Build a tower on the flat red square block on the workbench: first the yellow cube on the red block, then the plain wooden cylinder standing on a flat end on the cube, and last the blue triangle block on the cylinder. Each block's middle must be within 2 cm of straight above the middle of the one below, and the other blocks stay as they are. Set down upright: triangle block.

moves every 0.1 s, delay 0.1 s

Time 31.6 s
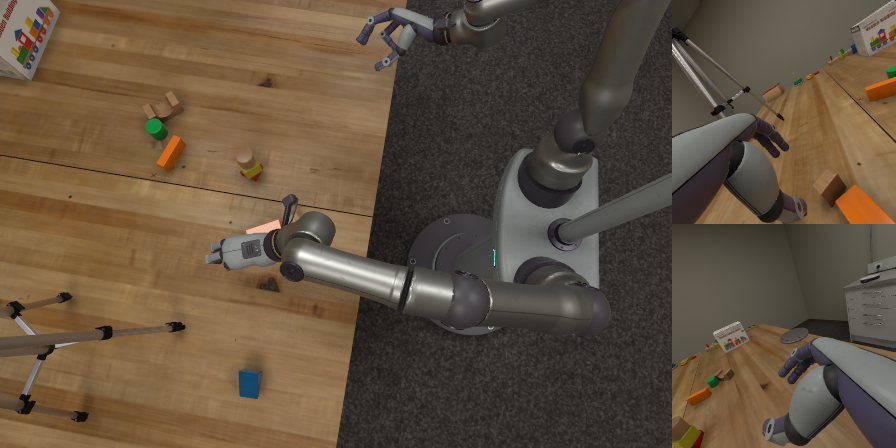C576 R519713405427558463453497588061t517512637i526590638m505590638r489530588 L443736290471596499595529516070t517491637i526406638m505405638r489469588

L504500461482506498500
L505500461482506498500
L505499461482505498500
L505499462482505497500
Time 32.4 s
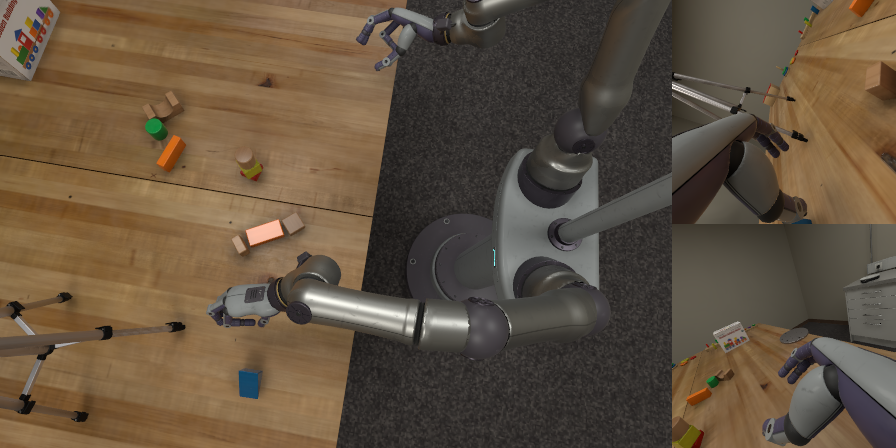C576 R519713406427558463453497588061t517512637i526590638m505590638r489530588 L447736254474585454596521484070t517491637i526406638m506405638r489469588

L507504464484505496500
L505507471488504497500
L503510480493502497500
L502507489497501498500
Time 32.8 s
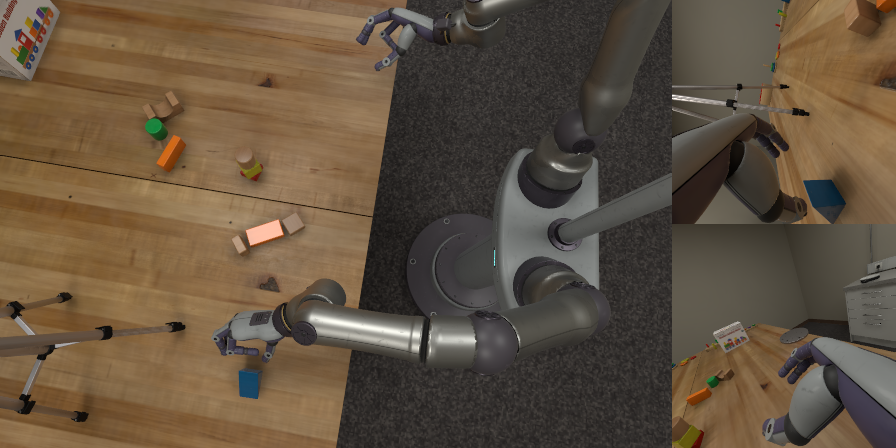C576 R519713406427558463453497588061t517512637i526590638m505590638r489530588 L450737238474574438596511473070t517491637i526406638m505405638r489469588

hold
hold
hold
L500510494t500498500i500502500m500501500
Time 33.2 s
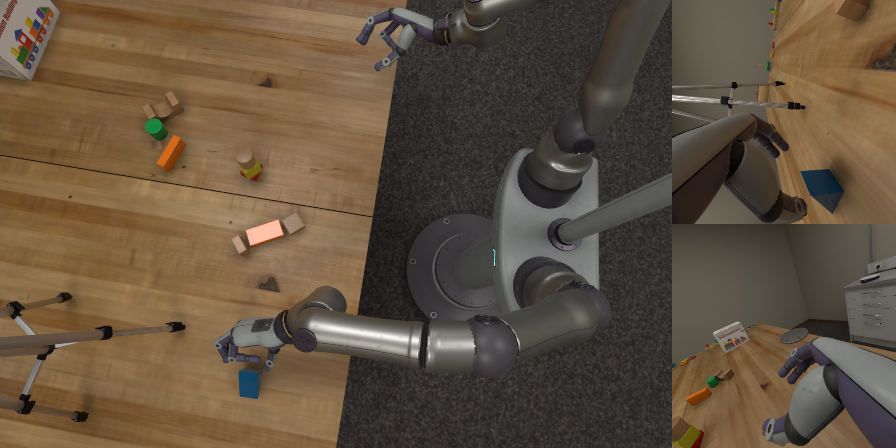C576 R519713405427558463453497588061t517512637i526590638m506590638r489530588 L450739235474573436596509472070t517491637i526406638m505405638r489469588

L500521487499500500500t500493500i500504501m500503500r500501498
L499528483t500498500i500502500m500501500r500500501
L499529484500501500500t500495500i500503500m500504500r500501498
L499528483t500501500i500500499m500501500r500500501
